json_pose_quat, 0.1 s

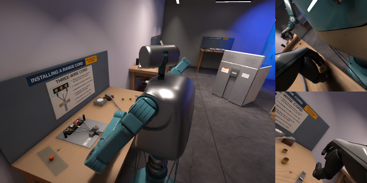R 376 -498 132, 65 2 -76, 76 -16 64, 18, tips 17 23 106, 17 70 108, 6 44 75. L 224 15 17, 0 0 -100, 10 99 0, 35, tips 15 -22 124, 24 -72 126, 6 -72 125. Base. Camera -133 673 723, 39 -80 -45, -89 -45 4
{"right": {"position": [0.376, -0.498, 0.132], "rotation": [0.217, 0.712, 0.612, 0.266], "gripper": 0.018, "thumb": [0.017, 0.023, 0.106], "index": [0.017, 0.070, 0.108], "middle": [0.006, 0.044, 0.075]}, "left": {"position": [0.224, 0.015, 0.017], "rotation": [0.002, -0.052, -0.999, 0.001], "gripper": 0.035, "thumb": [0.015, -0.022, 0.124], "index": [0.024, -0.072, 0.126], "middle": [0.006, -0.072, 0.125]}, "base": [0.000, 0.000, 0.000]}

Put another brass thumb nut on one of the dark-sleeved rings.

{"right": {"position": [0.376, -0.499, 0.132], "gripper": 0.019}, "left": {"position": [0.224, 0.014, 0.018], "gripper": 0.026, "thumb": [0.015, -0.027, 0.124], "index": [0.024, -0.066, 0.126], "middle": [0.006, -0.067, 0.125]}}
